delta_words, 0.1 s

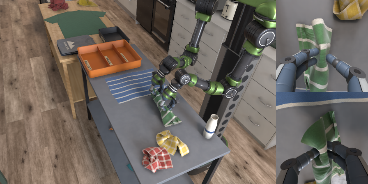R 175 976 1120, 1 100 0, 92 -1 40, 3, tips 0 -10 143, 12 10 144, -12 12 145. L 231 977 985, 0 100 0, -90 0 -43, 16, tips 0 17 145, 12 -15 146, -12 -18 146. Base. Camera 1083, 4 65 76, 100 -5 0

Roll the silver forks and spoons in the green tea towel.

R left 19 up 12 near 6 tipaway 0 close 3t500508496i500493498m500491496 L left 18 up 12 near 5 tipaway 0 close 1t500500500i500500500m500502499 B500500500
